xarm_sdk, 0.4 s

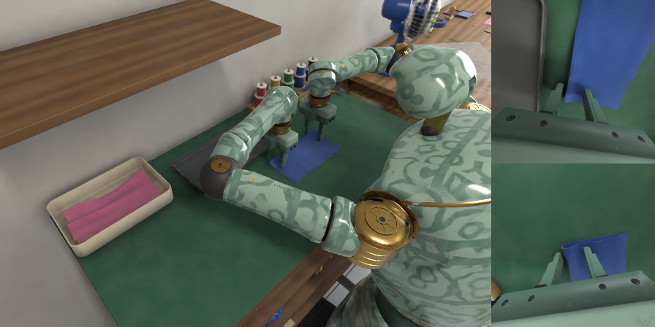R 527 -94 813, -4 -1 -100, -100 0 4, 41. L 526 93 814, -2 -1 -100, -100 0 2, 38. Base. Camera 77 648 1480, 52 -50 -69, -69 -72 0
right.set_servo_cartesian([526.7, -93.6, 813.5, 177.9, -0.4, -89.8])
right.set_gripper_position(314)
left.set_servo_cartesian([525.5, 92.7, 814.1, 178.9, -0.5, -90.2])
left.set_gripper_position(293)
base.move(0.0, 0.0, 0.0)

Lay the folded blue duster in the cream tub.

right.set_servo_cartesian([521.8, -93.6, 810.8, 178.1, -0.5, -89.8])
right.set_gripper_position(292)
left.set_servo_cartesian([520.8, 92.7, 812.4, 179.0, -0.5, -90.3])
left.set_gripper_position(260)
base.move(-0.1, -0.1, 0.0)
